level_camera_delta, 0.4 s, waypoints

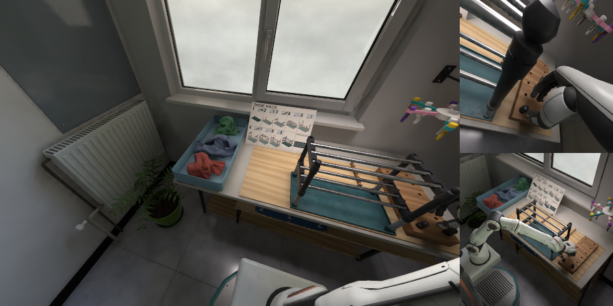R 810 585 267, 0 100 0, 49 0 87, 35, tips 21 38 176, 34 95 177, 9 95 178, -14 57 94, -30 56 85. Base. Camera 731, 0 68 74, 100 0 0

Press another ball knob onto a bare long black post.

R500562500500500500499t500500500i500499500m500499500r500500500l500500500 B500500500
